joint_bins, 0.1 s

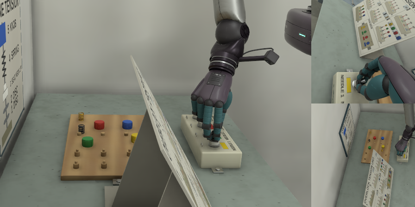R joints 11 60 13 132 -45 -34 -27, 331 119 58, 0 0 -100, 45 89 0, 7, tips 15 35 124, 24 58 126, 6 58 125, -10 43 56, -22 42 51. Torso joints 842. Base. Camera 511 1062 423, -4 -95 -30, -100 3 5

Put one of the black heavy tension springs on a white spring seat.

128 128 128 128 128 128 128 19 128 125 129 129 131 129 128 130 129 128 128 128 128 128 128 128 128 128 128
